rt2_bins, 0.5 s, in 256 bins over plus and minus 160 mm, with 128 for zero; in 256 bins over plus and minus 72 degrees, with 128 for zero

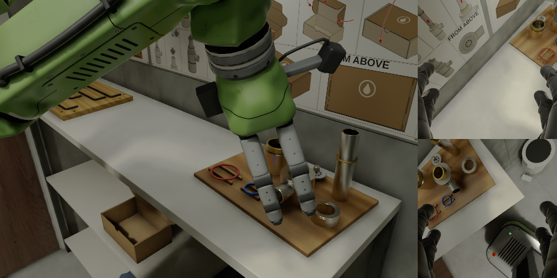R 258 -366 213, 41 -10 -91, -78 -56 -29, 126, tips 18 -72 147, 18 71 147, -18 71 147, -18 -71 147. L 588 80 337, 41 -59 -70, -90 -39 -20, 126, tips 18 72 147, 18 -72 147, -18 -72 147, -18 72 147. Base. Camera -93 -475 426, 78 44 -45, 48 -88 -3

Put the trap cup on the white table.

0 173 140 121 122 131 147 18 128 130 126 128 129 125 128 129 125 128 127 125 125 112 82 111 127 118 18 128 127 126 128 126 126 128 126 126 128 130 126 128 128 128
